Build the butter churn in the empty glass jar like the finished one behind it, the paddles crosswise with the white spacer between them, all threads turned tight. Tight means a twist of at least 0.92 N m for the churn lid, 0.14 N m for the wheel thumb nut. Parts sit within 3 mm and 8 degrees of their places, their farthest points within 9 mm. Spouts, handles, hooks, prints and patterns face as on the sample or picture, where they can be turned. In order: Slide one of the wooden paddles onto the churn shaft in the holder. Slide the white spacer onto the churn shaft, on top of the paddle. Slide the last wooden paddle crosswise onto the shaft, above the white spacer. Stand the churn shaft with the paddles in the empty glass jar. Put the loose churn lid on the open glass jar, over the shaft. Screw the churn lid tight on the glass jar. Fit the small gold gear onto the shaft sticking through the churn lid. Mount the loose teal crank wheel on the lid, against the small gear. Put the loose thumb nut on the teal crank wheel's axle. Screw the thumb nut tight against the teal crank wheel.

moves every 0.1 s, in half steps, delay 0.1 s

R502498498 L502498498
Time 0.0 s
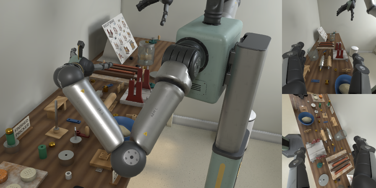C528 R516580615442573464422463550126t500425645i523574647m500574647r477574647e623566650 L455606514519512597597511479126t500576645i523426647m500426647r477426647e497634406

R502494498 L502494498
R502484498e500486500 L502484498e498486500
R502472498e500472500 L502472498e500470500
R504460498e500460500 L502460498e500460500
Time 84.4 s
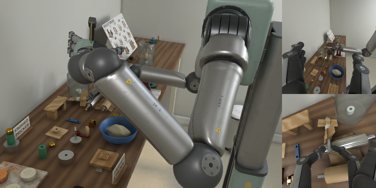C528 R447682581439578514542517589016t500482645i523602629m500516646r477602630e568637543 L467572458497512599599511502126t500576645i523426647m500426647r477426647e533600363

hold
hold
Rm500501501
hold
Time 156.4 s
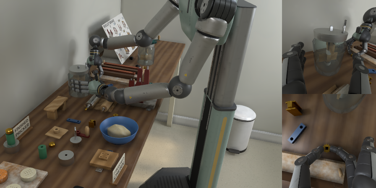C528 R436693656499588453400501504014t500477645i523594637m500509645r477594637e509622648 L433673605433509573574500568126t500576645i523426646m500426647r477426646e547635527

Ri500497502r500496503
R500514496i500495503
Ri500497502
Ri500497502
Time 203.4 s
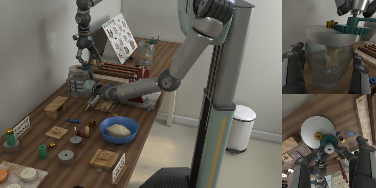C528 R433648615504600499557498582024t500479644i523579645m500521646r477579645e477547665 L426676614433509573574500568126t500576645i523426646m500426647r477426646e536631534

R502496498498412500500t500498500
R502496498500410502500t500498500i500505497m500501500r500505497
R502498498500410502500t500498500i500513493m500501500r500513492
R502498500498412502500t500497501i500517489m500502501r500514492 L502498498
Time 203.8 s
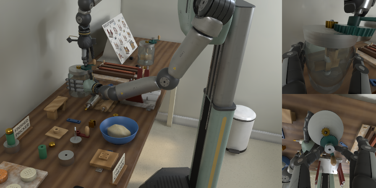C528 R433648615504600500502500600027t500477644i523579645m500522646r477579645e477542663 L425676615433509573574500568126t500576645i523426646m500426647r477426646e536630535

R502496500498410502500r500515490
R502496500500414502500r500511492
R502496500500424502500i500505496r500508493
R502498500500444500500i500506495r500506495
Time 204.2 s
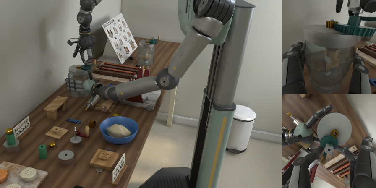C528 R433648615501600500432500574032t500475645i523593637m500524647r477596634e477537662 L425676615433509573574500568126t500576645i523426646m500426647r477426646e535630535

R502498498500468500500t500499500i500505496
Ri500505496
hold
hold
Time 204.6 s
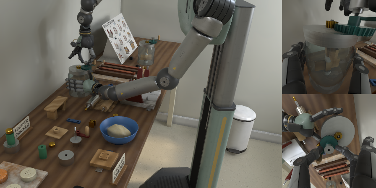C528 R433648615500600500415500553032t500474645i523595636m500524647r477602629e477535661 L425676615433509573574500568126t500576645i523426646m500426647r477426646e535630535

Ri500504497
Ri500504497
R504498500i500504496
Ri500504497
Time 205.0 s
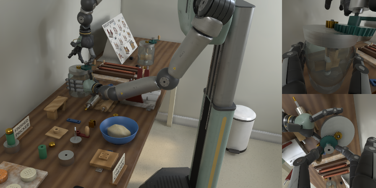C528 R433648615500600500415500553033t500474645i523599632m500524647r477602629e477535661 L425676615433509573574500568126t500576645i523426646m500426647r477426646e535630535

Ri500504497
hold
Ri500501498
Lt500498500i500502500m500502500r500502500
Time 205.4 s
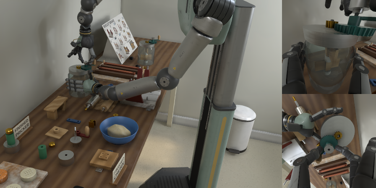C528 R433648615500600500416500553033t500474645i523602630m500524647r477602629e478535661 L425676615433509573574500568126t500576645i523426646m500426647r477426646e535630535

Ri500502498 Lt500495500i500505500m500505500r500505500
Li500505500r500505500
Ri500504496 Lt500496500i500505500m500504500r500505500
Lt500497500i500505500m500504500r500505500
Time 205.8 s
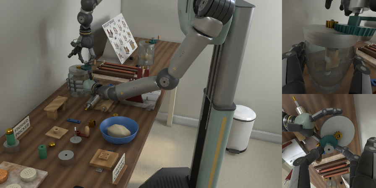C528 R433648615500600500416500554033t500474645i523601631m500524647r477602629e478535661 L425676615433509573574500568122t500571645i523431647m500431647r477432647e535630535

Ri500503497 Lt500497500i500505500m500504500r500505500
Ri500502498 Lt500497500i500502500m500504500r500499500
Lt500497500i500499500m500499500r500499500
Lt500497501i500503501m500502501r500504501
Lt500487503i500509502m500507502r500510502
Lt500478504i500515503m500514503r500515503
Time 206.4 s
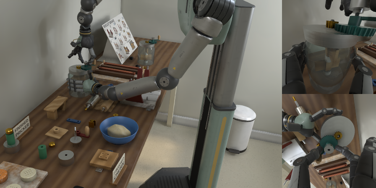C528 R433648615500600500416500553033t500474645i523599632m500524647r477602629e478535661 L425676615433509573574500568118t500568645i523433646m500433647r477432646e535630535

Ri500503498 Lt500476504i500515503m500515503r500515503
Lt500476503i500515502m500515502r500515502
Ri500504496 Lm500514502
Ri500502498
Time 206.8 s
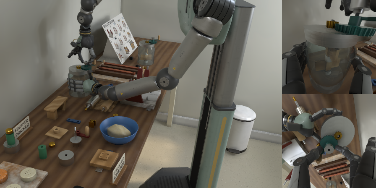C528 R433648615500600500416500554033t500474645i523601631m500524647r477602629e478535661 L425676615433509573574500568114t500567646i523436647m500435647r477435647e535630535

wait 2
R504496500t500503500m500496500
Rt500505500m500494500
R502496500
Rt500505500m500494500
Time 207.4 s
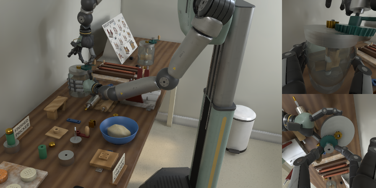C528 R433648616500600500416500553031t500475645i523602629m500523647r477602629e478535661 L425677615433509573574500567114t500567646i523436647m500435647r477435647e535630535

Rt500502500m500499499
R502498498500504500500t500508497i500498502m500487495r500498502
R502498498500532500500t500515494i500494505m500476489r500494505
R504500498500564502500t500521491m500468484
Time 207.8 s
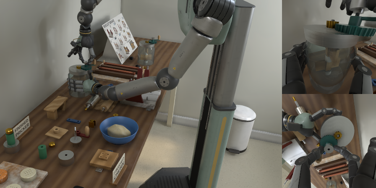C528 R433647616500600500416500554024t500478645i523602629m500520647r477602629e478535661 L425677615433509573574500568114t500567646i523436647m500435647r477435647e535630535

R504500498498586502500t500521491i500494505r500494505
R504500498498600502500i500494505m500469484r500494505
R504500498500604500500i500493505r500493505
R504500498500606500500i500493505e498524502
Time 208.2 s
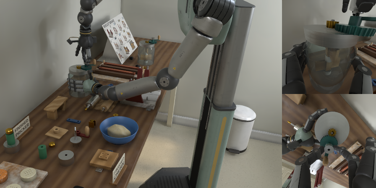C528 R433648616500600499453501588020t500480644i523596634m500518646r477596634e478540665 L425677615433509573574500568114t500567646i523436647m500435647r477435647e535630535

R504500498500604502500r500495503
R504500496500600502500i500494504r500494503
R504500498500594500500r500494504
R504500498500578500500r500493504
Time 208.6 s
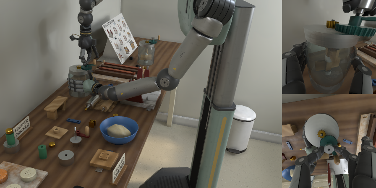C528 R433648616500600500540500592020t500480644i523589640m500518646r477588640e477545667 L425677615433509573574500567114t500567646i523436647m500435647r477435647e536631535

R504500498500546502500
hold
R504500498500502500500
hold
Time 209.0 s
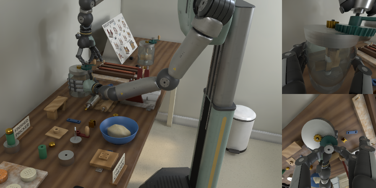C528 R433648616500600500571500571019t500480644i523585642m500517646r477582644e478548668 L425677615433509573574500567114t500567646i523436647m500435647r477435647e536631535

Rt500515494m500476490r500499500
Rt500505498m500491497
Rt500499500m500500501r500501500
Rm500501500r500501500
R502500498t500499500
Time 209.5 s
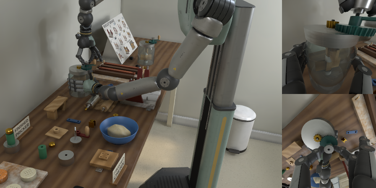C528 R433648616500600500571500570021t500479644i523585642m500518646r477581644e478548667 L425677615433509573574500568114t500567646i523436647m500435647r477435647e536631535

Rm500500499
Rt500497500m500502499
Rt500497500m500503500
Rt500497500m500503500
Rt500499500i500504497r500505497
Rt500499500i500509494m500502500r500511493
Ri500510493r500515490
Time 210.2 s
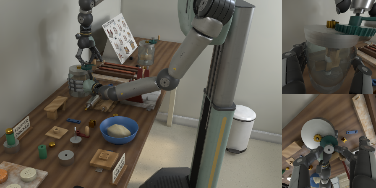C528 R433648616500600500571500571029t500475644i523585642m500522646r477582644e478548667 L425677615433509573574500568114t500567646i523436647m500435647r477435647e536631535

R502496498500494500500t500499501i500511492m500501501r500515489
R502496498500470500500i500509493m500501501r500511492
R502498500500440500500i500508493r500507494
R502498500500418500500
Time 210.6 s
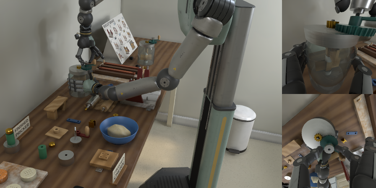C528 R433648615500600500564500577032t500474645i523597634m500524647r477598633e477547667 L425677615433509573574500568114t500567646i523436647m500435647r477435647e536631535

R502496500500408498500r500502498
R502496498502404498500e498472482
R502496498502404500500
R502496500500404500500
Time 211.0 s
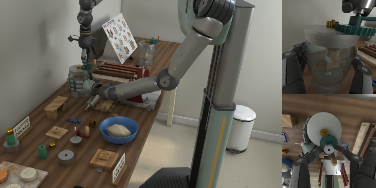C528 R433648616501600500511500599033t500474645i523602630m500524647r477602630e477542665 L425677615433509573574500568114t500567646i523436647m500435647r477435647e536631535

R502498500500404498500
R502498500500416498500
R502496500500430500500
R502496498500456500500
